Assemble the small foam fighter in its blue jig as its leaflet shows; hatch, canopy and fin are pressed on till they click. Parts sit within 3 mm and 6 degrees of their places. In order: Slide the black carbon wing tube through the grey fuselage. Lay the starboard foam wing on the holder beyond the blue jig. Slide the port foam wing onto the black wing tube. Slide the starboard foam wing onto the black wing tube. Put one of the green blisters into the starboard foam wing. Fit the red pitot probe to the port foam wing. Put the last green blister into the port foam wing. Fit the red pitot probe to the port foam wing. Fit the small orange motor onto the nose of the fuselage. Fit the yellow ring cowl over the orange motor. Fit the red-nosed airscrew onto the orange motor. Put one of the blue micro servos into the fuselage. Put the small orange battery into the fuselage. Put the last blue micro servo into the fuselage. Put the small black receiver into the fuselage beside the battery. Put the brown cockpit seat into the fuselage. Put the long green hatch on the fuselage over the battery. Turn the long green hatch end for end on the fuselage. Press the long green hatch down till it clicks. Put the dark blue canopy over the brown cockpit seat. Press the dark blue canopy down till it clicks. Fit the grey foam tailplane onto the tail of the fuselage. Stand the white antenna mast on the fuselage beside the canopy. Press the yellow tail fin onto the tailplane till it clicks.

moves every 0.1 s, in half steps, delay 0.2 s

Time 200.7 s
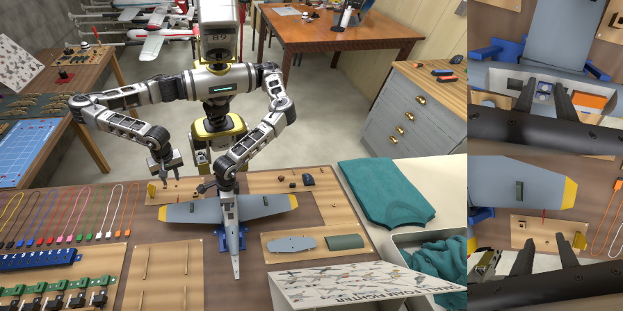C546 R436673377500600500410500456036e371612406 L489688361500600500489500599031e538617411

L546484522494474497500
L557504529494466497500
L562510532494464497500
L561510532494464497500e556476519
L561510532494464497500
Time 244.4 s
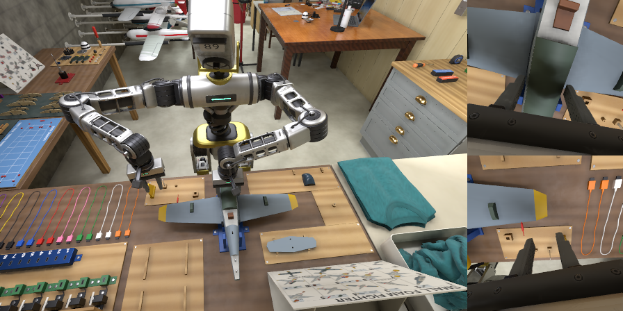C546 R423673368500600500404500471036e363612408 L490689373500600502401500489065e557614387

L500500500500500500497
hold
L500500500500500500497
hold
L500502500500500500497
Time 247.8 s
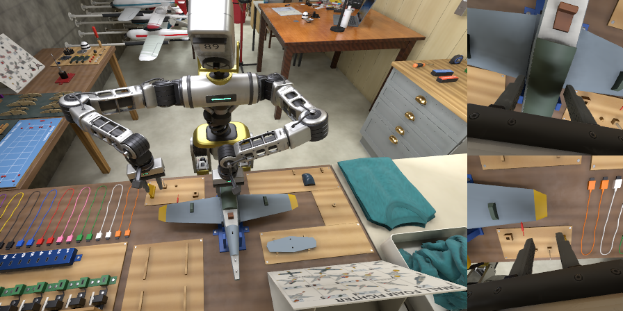C546 R423673368500600500404500471036e363612408 L490688373500600501401500488062e558613388

hold
L500500500500500500497
hold
L500500500500500500497
hold
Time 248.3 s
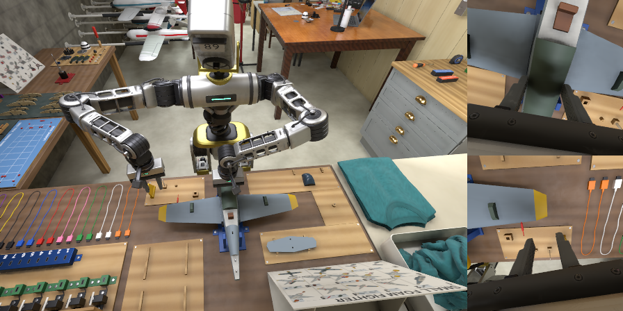C546 R423673368500600500404500471036e363612408 L490688373500600501401500488056e558613388

L500502500500500500497
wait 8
L500498500
L500494500
hold
hold
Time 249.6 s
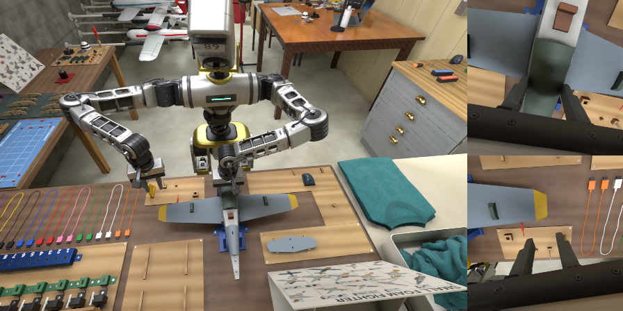C546 R423673368500600500404500471036e363612408 L490688373500600501401500488053e558613388

hold
L500478500
L500462500500508500500
L500470500500544502500
L500490500502582502500e500502500
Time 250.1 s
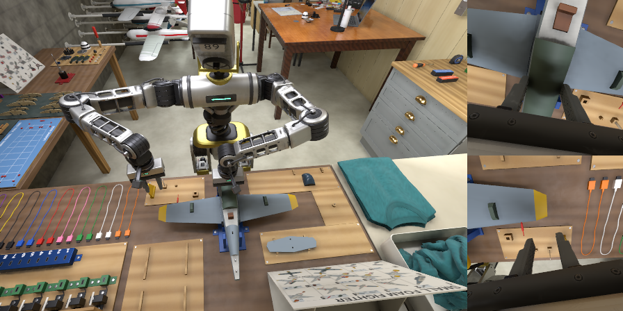C546 R423673368500600500404500471036e363612408 L490684373500600501401500489053e558611388

L500500500500600500500e502504500
L500502500500604502500
L500500500500606502500
L500500498500606502500e502504500
L500500500500606500500
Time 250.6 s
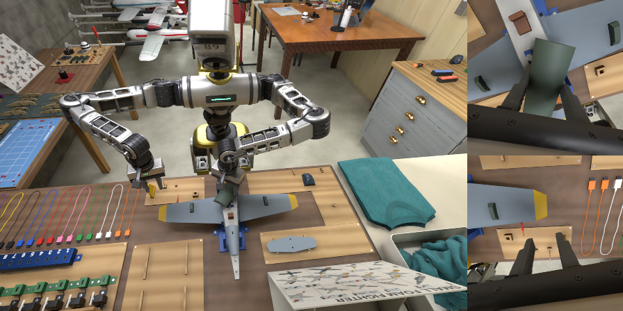C546 R423673368500600500404500471036e363612408 L490682373499600502423499563053e559613388

L500500500500604500500
L500500500500604502500e502506500
L500500500500606502500
L500500500500606502500
L500500500500604502500e500500500
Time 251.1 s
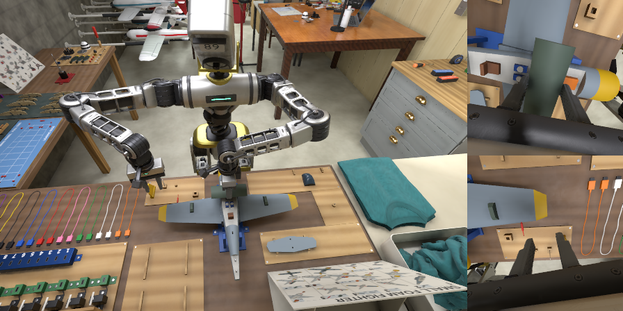C546 R423673368500600500404500471036e363612408 L490682373500600502510498600053e559614388

L500500500500604502500
L500500500500606502500
L500502500500606502500
L498500500498598502500e500500500
L480500499498562500500
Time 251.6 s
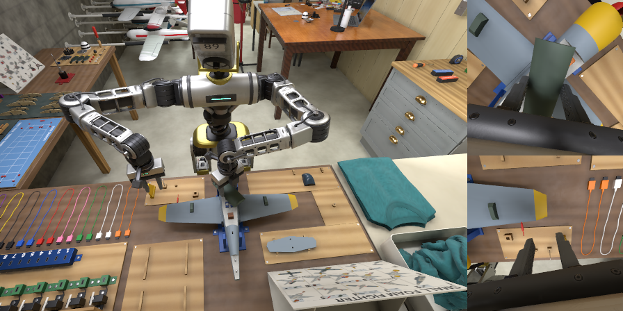C546 R423673368500600500404500471036e363612408 L490682373500600502588499547053e559616388

L462502498498522500500
L454504498496502500500
L458504496
L474502497
hold
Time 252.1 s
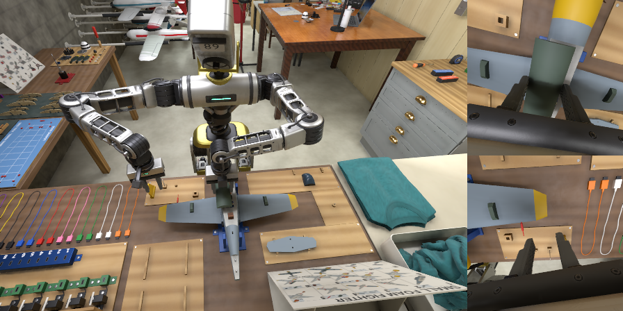C546 R423673368500600500404500471036e363612408 L482682372500600499599500512053e551616386

L500500500498500500500
hold
hold
L516502501
L534504505500502500500
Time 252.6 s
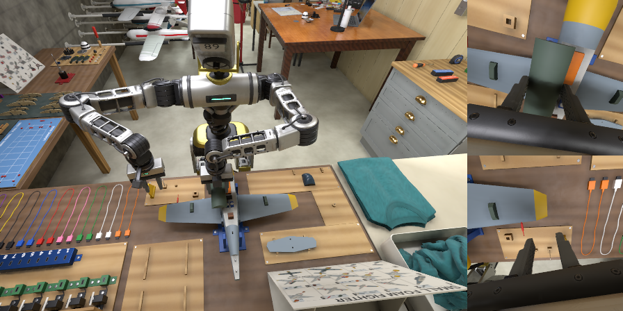C546 R423673368500600500404500471036e363612408 L480683372500600498599500512053e550616385

L542504504
L538504504
L526510503
L514514503
L506510502
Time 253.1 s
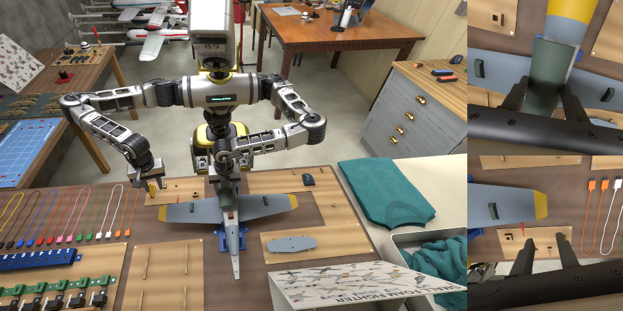C546 R423673368500600500404500471036e363612408 L489684373500600498599500511053e559617388

hold
hold
L500504500
L498508500
L498510500500500502500
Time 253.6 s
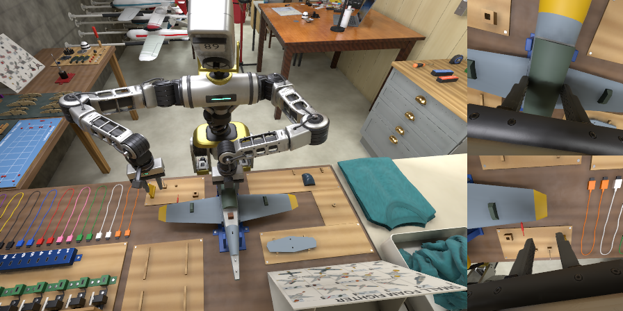C546 R423673368500600500404500471036e363612408 L490686373500600498599500511053e559618388

L500510500
L502510500
L500508502
L500506500500500500497e498496500
hold
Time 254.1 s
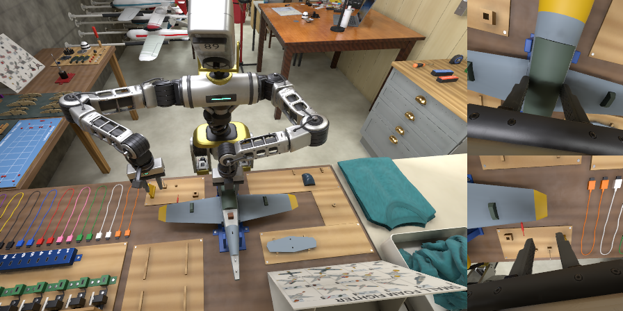C546 R423673368500600500404500471036e363612408 L490688373499600498599501511051e560619388

hold
hold
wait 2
L500504500500500500490
L502502500500500500517
hold
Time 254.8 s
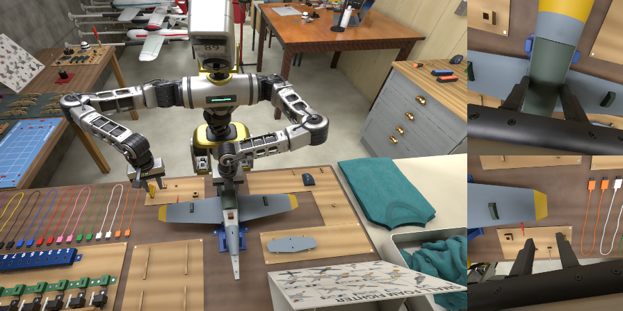C546 R423673368500600500404500471036e363613408 L490688373500600498599501511051e559618388

hold
hold
L500496500
L498486500
L498478502
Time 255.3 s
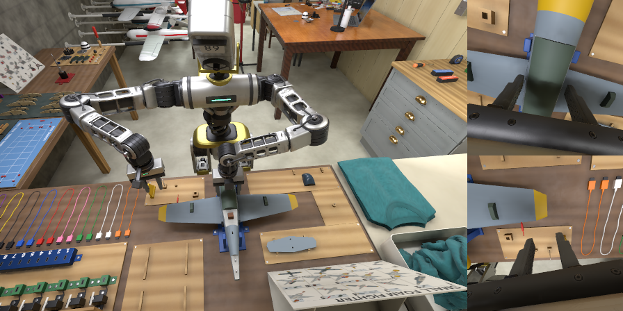C546 R423673368500600500404500471036e363613408 L490688373500600498599501511068e560618388

L498484502
hold
hold
L500498500500500500466
L500498500
hold
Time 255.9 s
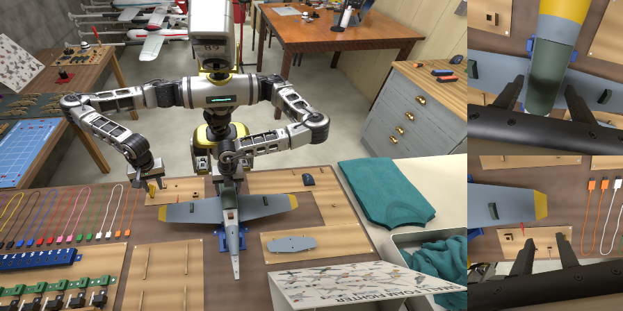C546 R423673368500600500404500471036e363613408 L490685373500600498599501511068e560616388

hold
L500500500500500500488
L500502500
L500504500
L500508500
